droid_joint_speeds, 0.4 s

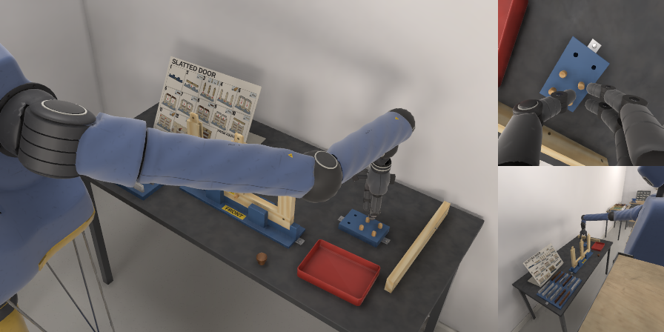R joints 64 44 -67 48 -80 -17 58, 886 -599 58, 0 0 -100, 86 51 0, 16, tips 0 -20 177, 15 19 178, -15 19 178. Torso joints 806. Base. Camera -403 -1056 1331, 62 46 -64, 60 -80 0

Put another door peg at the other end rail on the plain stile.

[-0.03, -0.05, -0.07, -0.11, 0.11, 0.05, -0.07, 0.90, 0.000, 0.007, 0.000, 0.000, -0.006, 0.000, 0.000, -0.006, 0.000, 0.001, 0.000, 0.000, 0.000]
